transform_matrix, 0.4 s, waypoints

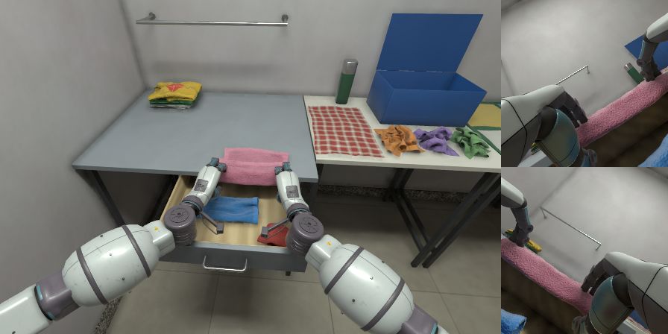R 848 -49 774, 77 9 -63, 63 9 77, 49, tips 22 24 153, 30 93 155, 6 93 155. L 850 164 775, 76 -11 -63, -63 10 -77, 48, tips 22 -24 153, 30 -92 155, 6 -92 155. Base. Head 5 40. Camera 232 7 1362, 76 6 -64, 8 -100 0
right matrix: -0.129 0.627 0.768 0.848 0.992 0.091 0.092 -0.049 -0.012 0.773 -0.634 0.774; gripper: 0.049; thumb: 0.022 0.024 0.153; index: 0.030 0.093 0.155; middle: 0.006 0.093 0.155
left matrix: -0.153 -0.626 0.764 0.850 -0.988 0.103 -0.113 0.164 -0.008 -0.773 -0.635 0.775; gripper: 0.048; thumb: 0.022 -0.024 0.153; index: 0.030 -0.092 0.155; middle: 0.006 -0.092 0.155
base: 0.000 0.000 0.000
head: 0.079 0.699

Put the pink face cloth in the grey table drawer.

right matrix: -0.130 0.597 0.792 0.852 0.992 0.086 0.097 -0.049 -0.010 0.797 -0.603 0.775; gripper: 0.035; thumb: 0.022 0.030 0.153; index: 0.030 0.085 0.155; middle: 0.006 0.085 0.155
left matrix: -0.152 -0.594 0.790 0.854 -0.988 0.099 -0.116 0.164 -0.009 -0.798 -0.602 0.777; gripper: 0.034; thumb: 0.022 -0.030 0.153; index: 0.030 -0.083 0.155; middle: 0.006 -0.083 0.155
head: 0.080 0.698
